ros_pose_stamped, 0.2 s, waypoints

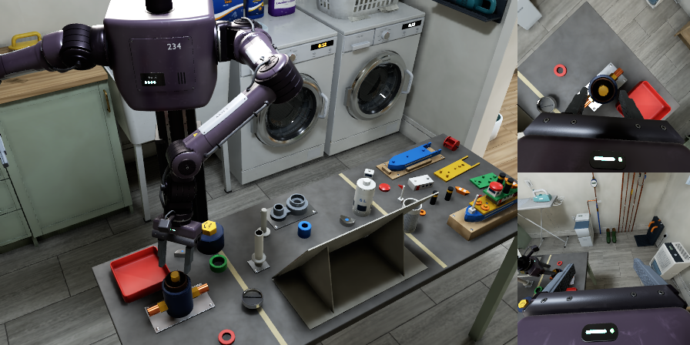R 511 -385 476, 78 35 -52, 41 -91 0, 110. L 542 1 167, 32 -15 -93, -42 -91 0, 58. Base. Camera 1372 111 1107, -78 9 -62, 11 99 1
right_pose: {position: {x: 0.5112, y: -0.3847, z: 0.4759}, orientation: {x: -0.853, y: -0.185, z: -0.477, w: 0.102}}
right_gripper: {position: 0.1100}
left_pose: {position: {x: 0.5418, y: 0.0015, z: 0.1674}, orientation: {x: 0.961, y: -0.210, z: 0.177, w: 0.038}}
left_gripper: {position: 0.0583}
base: {forward: 0.0000, left: 0.0000, turn_left: 0.000}

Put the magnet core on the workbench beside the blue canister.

right_pose: {position: {x: 0.5110, y: -0.3844, z: 0.4761}, orientation: {x: -0.853, y: -0.185, z: -0.477, w: 0.102}}
left_pose: {position: {x: 0.5472, y: 0.0004, z: 0.1424}, orientation: {x: 0.959, y: -0.215, z: 0.183, w: 0.042}}
base: {forward: 0.0000, left: 0.0001, turn_left: 0.000}
